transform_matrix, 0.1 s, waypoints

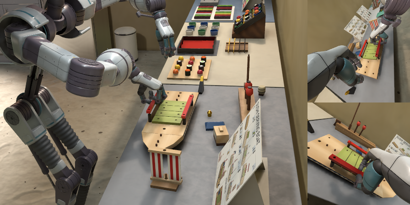R 534 12 108, 2 1 -100, 99 11 2, 4, tips 25 39 133, 27 72 135, 9 55 79. L 506 290 255, 1 0 -100, -74 67 -1, 29, tips 21 -34 154, 33 -83 155, 9 -83 154. Base. Camera 1179 -1624 1000, -33 83 -45, 94 34 -6
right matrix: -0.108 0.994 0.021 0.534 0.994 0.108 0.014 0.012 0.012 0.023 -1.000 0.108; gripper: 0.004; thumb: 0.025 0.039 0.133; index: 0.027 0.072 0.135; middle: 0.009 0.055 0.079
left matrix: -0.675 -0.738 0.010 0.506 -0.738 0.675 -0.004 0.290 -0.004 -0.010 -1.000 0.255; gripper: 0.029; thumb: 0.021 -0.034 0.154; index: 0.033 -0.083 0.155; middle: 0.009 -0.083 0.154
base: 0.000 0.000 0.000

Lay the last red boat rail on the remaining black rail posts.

right matrix: -0.108 0.994 0.023 0.534 0.994 0.108 0.009 0.012 0.006 0.024 -1.000 0.097; gripper: 0.000; thumb: 0.027 0.048 0.130; index: 0.029 0.064 0.131
left matrix: -0.675 -0.738 0.010 0.506 -0.738 0.675 -0.005 0.289 -0.003 -0.011 -1.000 0.255; gripper: 0.030; thumb: 0.021 -0.033 0.154; middle: 0.009 -0.083 0.155
